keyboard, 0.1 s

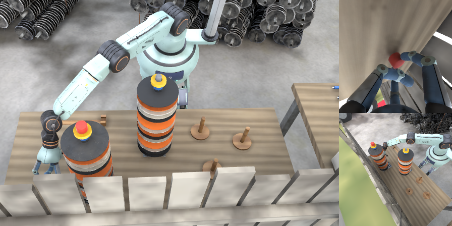R -399 1300 603, -9 81 -57, -13 -58 -80, 34, tips 0 28 102, 22 9 144, -22 9 144. Base. Camera 1335, 6 80 59, 100 -7 0

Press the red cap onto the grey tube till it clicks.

> d8 r20 w6 q2 x15
